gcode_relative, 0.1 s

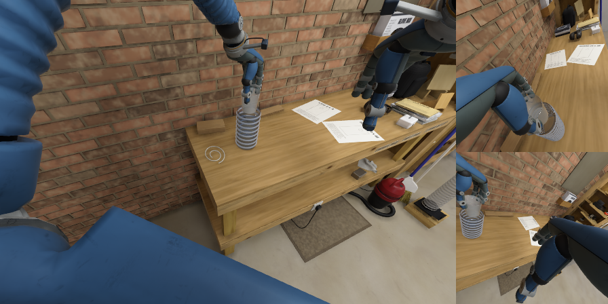R 660 -157 423, 0 0 -100, 100 0 0, 154, tips 26 -17 196, 37 167 199, 7 168 200, -22 168 194. L 851 221 305, -1 -7 -100, -100 8 0, 75, tips 27 -21 198, 37 -122 200, 7 -121 200, -22 -116 194. Camera 99 31 673, 67 27 -69, 38 -93 0

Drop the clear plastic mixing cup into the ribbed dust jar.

T2 G91 G1 X0.3 Y0.2 Z-9.3 A0.0 B0.0 C0.0 S60.1
